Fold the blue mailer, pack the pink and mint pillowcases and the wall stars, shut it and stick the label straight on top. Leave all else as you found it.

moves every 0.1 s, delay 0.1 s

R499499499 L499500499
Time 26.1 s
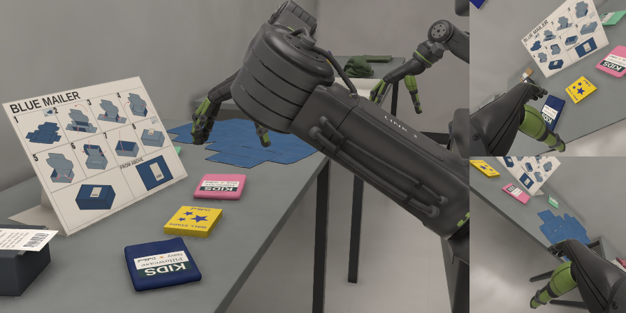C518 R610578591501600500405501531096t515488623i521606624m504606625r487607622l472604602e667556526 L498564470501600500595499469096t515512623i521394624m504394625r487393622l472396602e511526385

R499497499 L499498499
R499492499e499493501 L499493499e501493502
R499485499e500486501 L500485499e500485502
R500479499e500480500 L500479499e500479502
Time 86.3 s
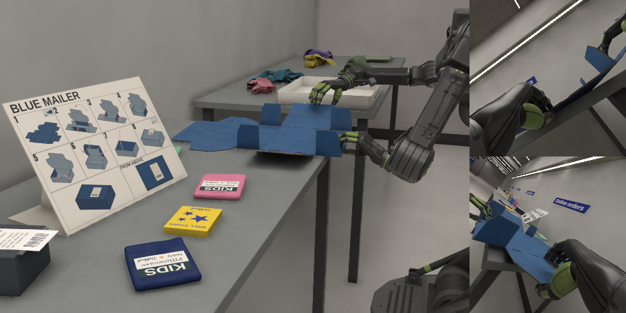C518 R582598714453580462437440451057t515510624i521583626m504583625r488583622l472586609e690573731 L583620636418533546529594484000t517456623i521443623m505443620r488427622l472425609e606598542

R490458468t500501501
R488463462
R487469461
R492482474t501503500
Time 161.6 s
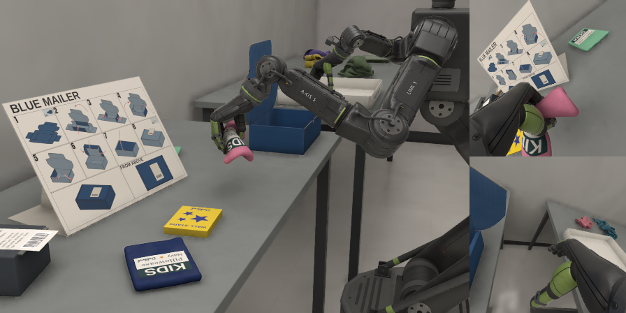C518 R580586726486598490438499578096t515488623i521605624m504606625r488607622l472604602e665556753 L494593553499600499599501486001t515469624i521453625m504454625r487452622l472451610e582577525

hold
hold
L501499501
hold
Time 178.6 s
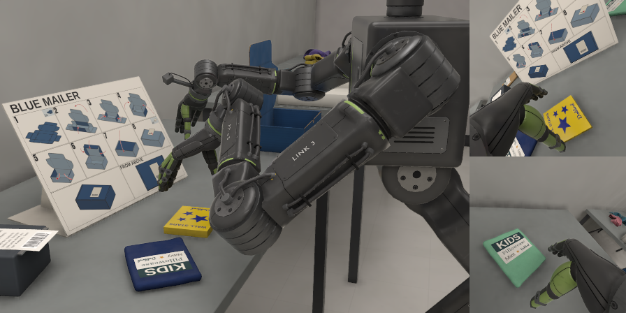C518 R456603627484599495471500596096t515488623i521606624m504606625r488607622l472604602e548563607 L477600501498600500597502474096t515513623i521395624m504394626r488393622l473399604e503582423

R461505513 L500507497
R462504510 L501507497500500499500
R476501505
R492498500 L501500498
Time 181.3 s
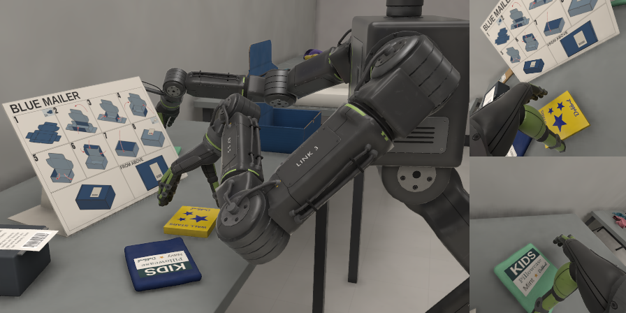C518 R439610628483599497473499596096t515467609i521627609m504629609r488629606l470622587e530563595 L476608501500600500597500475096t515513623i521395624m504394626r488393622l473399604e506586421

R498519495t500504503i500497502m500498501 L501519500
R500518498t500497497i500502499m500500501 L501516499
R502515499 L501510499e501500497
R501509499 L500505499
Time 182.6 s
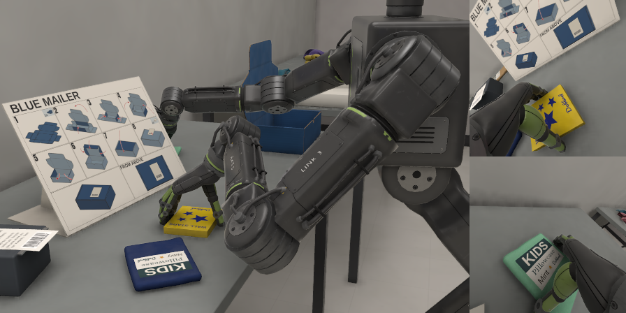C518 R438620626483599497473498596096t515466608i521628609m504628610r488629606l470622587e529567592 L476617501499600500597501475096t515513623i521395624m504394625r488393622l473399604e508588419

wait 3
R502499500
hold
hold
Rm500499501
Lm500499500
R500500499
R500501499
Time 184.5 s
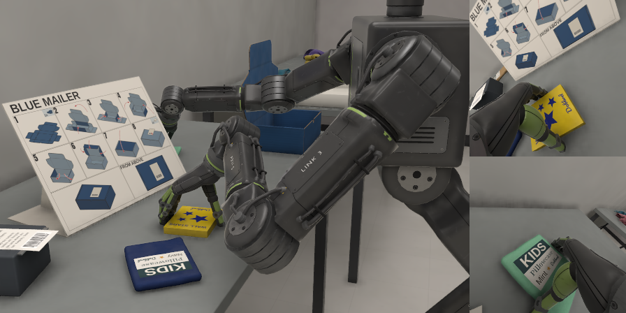C518 R438619626483599498473498596096t515475616i521616619m504621618r488618615l472609599e529566593 L476617501499600500597501475096t515513623i521395624m504393625r488393622l473398604e508588419

R500495498i500485507m500485508r500488507l500487508 Lm500501500
R500496498t500503501i500486504m500485505r500487505
R501498498t500504502i500489502m499484503r500487502l500492504
Rt500506504i500487500m499486501r500487500l500492503
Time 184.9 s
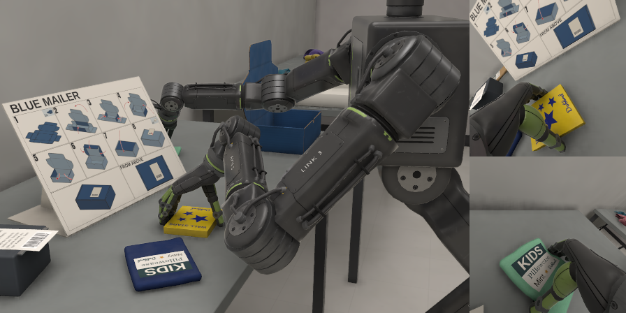C518 R438617626483599498473498596096t515481619i521599625m505607624r488603622l472596607e529566593 L476617501500600500597500475096t515513623i521395624m504393625r488393622l473398604e508588419

Rt500507504i500488500r500489500l500491503
Rt500508504i500488500m500486501r500488500l500490502 Lm500501501
Rt500513503i500488500m500486501r500488500l500486501
Rt500511502i500488500m500486501r500488500l500488500
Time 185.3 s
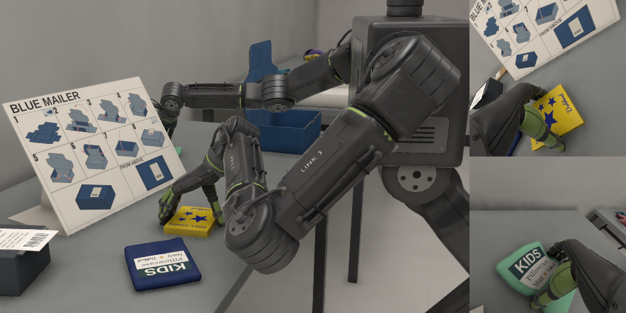C518 R438617626483599498473498596085t515489623i521585625m504595625r488587622l473583610e529566593 L476617501499600500597501475096t515513623i521395624m504393625r488393622l473398604e508588419

Rt500512501i500488500m500487501r500488500l500490499
Rt500513500i500488500m500488500r500488500l500490500
Rt500513500i500488500m500488500r500488500l500488500
Rt500513500i500487500m499488500r500488500l500493500
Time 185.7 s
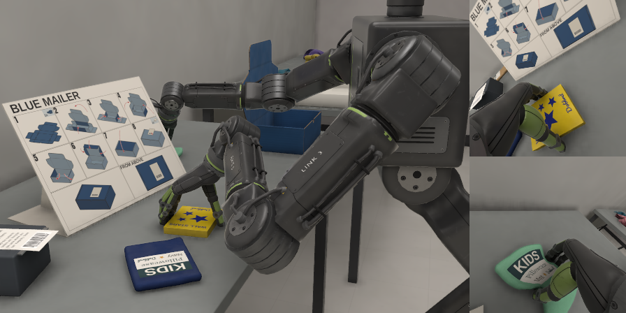C518 R438616626483599498473498596060t515502624i521572626m505583625r488573622l472569609e529566593 L476617501499600500597501475096t515513623i521395624m504393625r488393622l473398604e508588419

Rt500514500i500491499m499488500r500488500l500494500 Lm501501501
Rt500501500i500492499m500489500r500494500
Ri500493499m500489500r500494500 Lm501501500
Ri500497499m500489500
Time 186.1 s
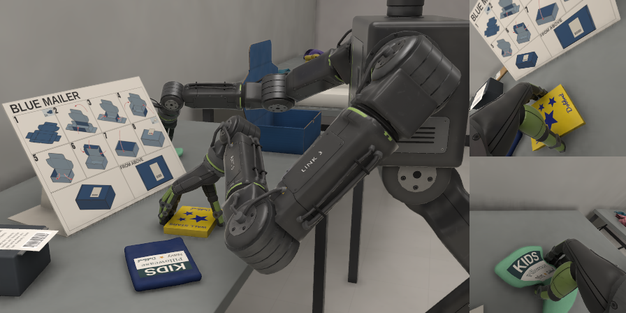C518 R438616626483599498473498596049t515503624i521565626m504569625r488565622l472564610e529566593 L476617501499600500597501475096t515513623i521395624m504394626r488393622l473398604e508588419

Rt500513500i500495498m500501500r500497500l500501500
Rt501526498i500489496m500501499l500500499
Rt502537494i500483494m500499498r500499500l500499500
Rt502534493i499482495m500493498r500496500l500496500
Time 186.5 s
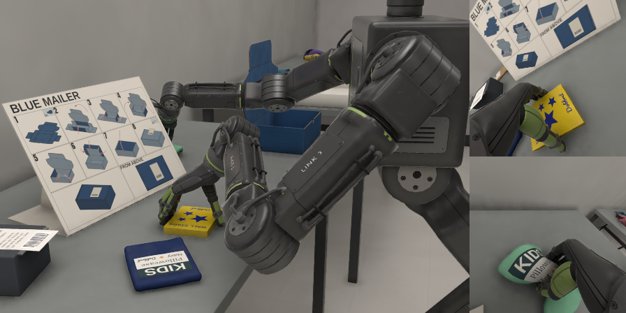C518 R438616626483599497473498596022t516524623i521556623m504566624r488562622l472564609e529566593 L476617501499600500597501475096t515513623i521395624m504393625r488393622l473398604e508588419

Rt501524493i499486496m500491498r500493500l500494500
R501501497i499489498m500491499r500492500l500492500
R501500497t501511496i499488497m500492499r500492500l500492500
Rt502512496i499486496m500493500r500493500l500493500 Lm500502501
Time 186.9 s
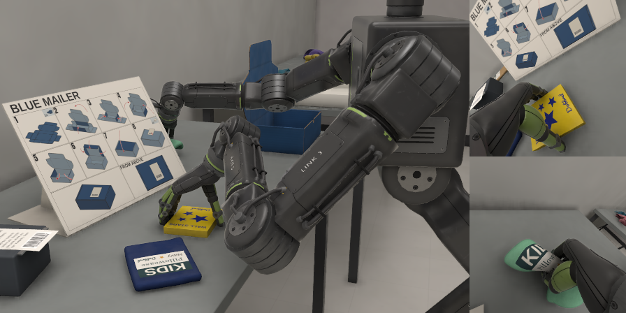C518 R438617626484599497473498596000t516540620i519548623m504555622r488554621l472556610e529566593 L476617501499600500597501475096t515513623i521395624m504393625r488393622l473398604e508588419

Rt502511497m500494500r500493500l501493500
R500499499t501507499i502488496m500497501
Rt501503500i498492497
Rt500501501i497495498m500500502
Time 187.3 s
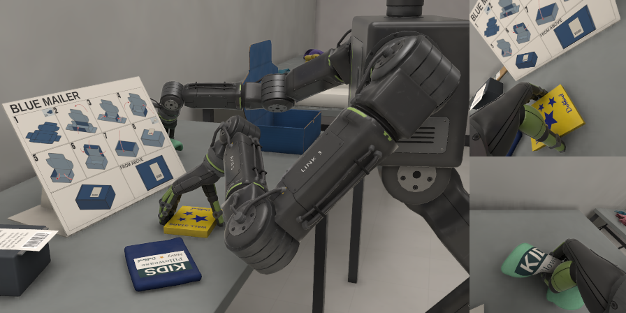C518 R438617626484599497473499596000t515537622i523546624m504550623r488547621l472550610e529566593 L476617501499600500597501475096t515513623i521395624m504394626r488393622l473398604e508588419

Rt500501501i497496499
Rt500500501i499497499
Rt501500500i500497499
Rt501501500i500498499m500500501 Lm501501500
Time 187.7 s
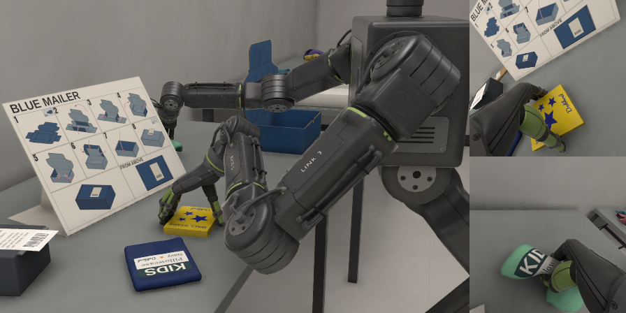C518 R438617626483599497473499596001t515532624i521546624m504550624r488547621l473549610e529566593 L476617501499600500597501475096t515513623i521395624m504394626r488393622l473398604e508588419

Rt500501500
Rt500501500i500499500m500501501 Lt500495502i500505501m500506500r500505500l500505503
Rt500501500 L501498499m500505500
L501497499m500505500l500505502
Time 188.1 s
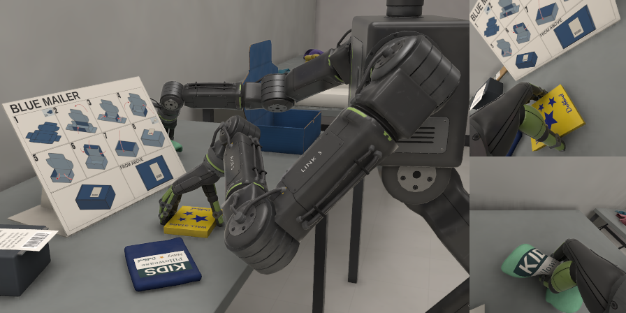C518 R438617626483599497473499596003t515530624i521547625m504549624r488547621l473549610e529566593 L476617501500600500597500475096t515511623i521399626m504397625r488397622l473403606e508588419

Lt500501500i500497499m500505500r500504500l500505502
L500498499m500505500r500504500l500505502
Rt500501500 Lm500505500r500505500l499506501
Ri500499500 Lm500505500r500505500l499505501
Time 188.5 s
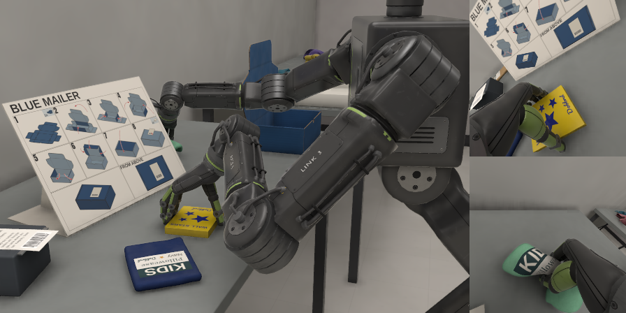C518 R438617626483599497473499596004t515529625i521547625m504549624r488547621l473549610e529566593 L476616501500600500597500475096t515513623i521399626m504403625r488402622l473411609e508587419

Lt500494502m500501500r500503500l499499499
R501498499 L501498499t500489503i501500500l499489496
R501491499 L501491499t500485504i500502501m500501500
R502483499 L501482499t499485503i500504501m500504500
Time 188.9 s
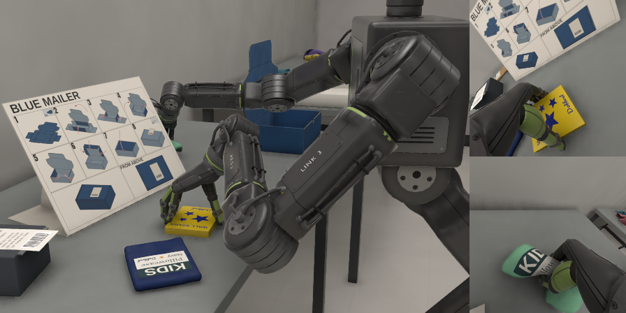C518 R438616626484599497473499596006t515528625i521547625m504550625r488547621l473549610e529565593 L476615501500600500597500475093t516509624i521399626m504402625r488403621l473409609e508587420

R505478504 L503473499m500505500r500503500
R510479511 L505467498t498488502m500506500
R513480514 L507464497r500504501
R512482513 L506466497t498489502r500505501
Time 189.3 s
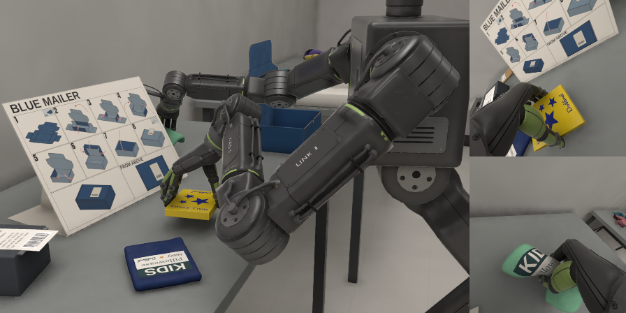C518 R441608630483599497473499596006t515528625i521547625m504550625r488547621l473549610e533563597 L478602500500600500597500475091t516508624i521400626m504402625r488402621l473407608e504584422

R508488507 L504478498
hold
hold
hold
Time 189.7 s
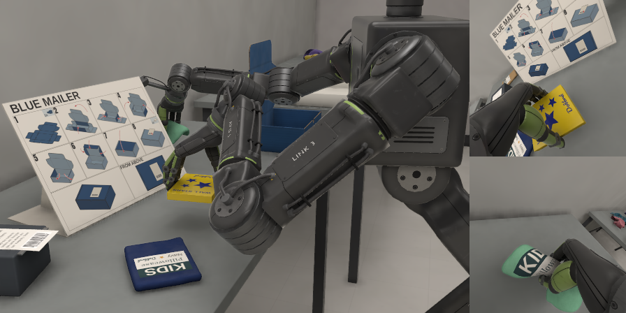C518 R443605632483599497473499596006t515528625i521547625m504550625r488547621l473549610e534562599 L479597500500600500597500475091t516508624i521400626m504402625r487403622l473407608e502582424

hold
hold
L501498499
hold
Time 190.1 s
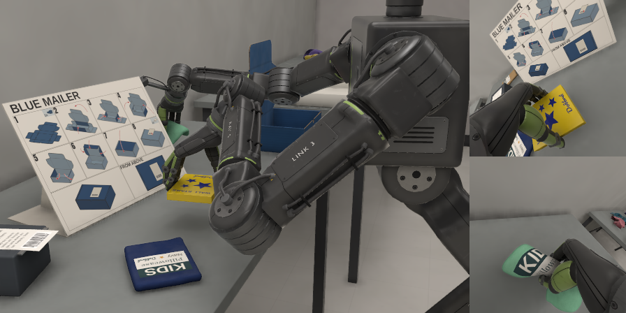C518 R443605632483599497473499596006t515528625i521547625m504550625r488547621l473549610e534562599 L479597500500600500597500475091t516508624i521400626m504402625r487403622l473407608e502582424

hold
hold
R520497493 L500498492
R539496486e539503523 L498496486t497490502r501504500
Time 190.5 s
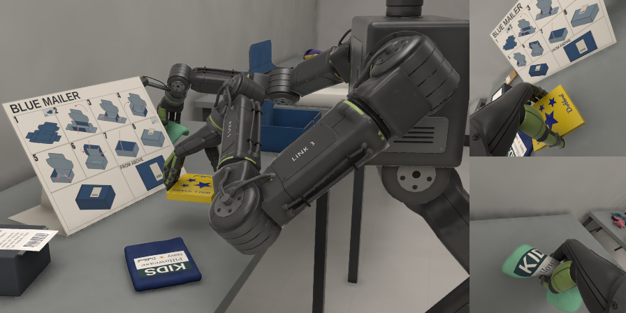C518 R445605631483599497473499596006t515528625i521547625m504550625r488547621l473549610e537563601 L478597499500600500597500475091t516508624i521400626m504402625r487403622l473407608e502582423

R547494482500499500500e546499526 L498495483
R544491478500496500500e542495522 L498495483500501500500e499495484
R539488473500493500500e538491518 L498495483
R534485469500490500500e534485516 L497495483
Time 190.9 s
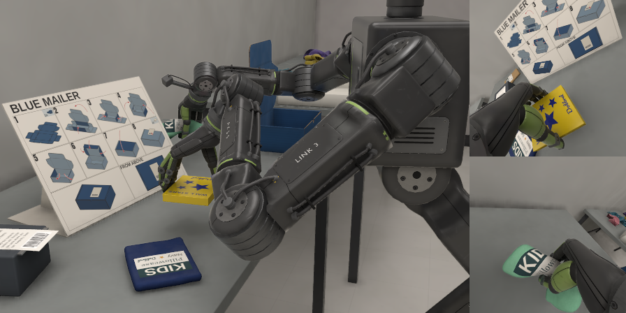C518 R464602622483598497468498595006t515528625i521547625m504550625r488547621l473549610e556561611 L477595492500600500597500474092t514509624i521400626m504402625r488403621l472406608e503580416

R530484465500485499500 L497496483
R526483462500482499500 L497496483500501500500t500489503
R520484462500479499500 L498495484
R515487462501478500500 L498495484
